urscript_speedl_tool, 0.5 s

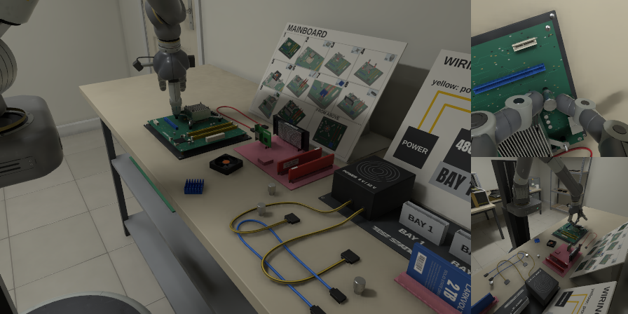R -188 375 1029, -4 99 16, -20 -17 96, 12, tips 0 -19 175, 30 117 163, 0 16 177, -30 111 168. Camera 434, -1 47 88, 100 2 0

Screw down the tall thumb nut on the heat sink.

speedl(in_tool([0.001, 0.000, 0.000, 0.01, -0.29, 1.62]), a=5)
rq_move(255)
set_thumb([0.000, 0.000, 0.000])
set_index([0.000, -0.023, 0.016])
set_middle([0.000, 0.000, 0.000])
set_ring([0.000, -0.014, 0.008])
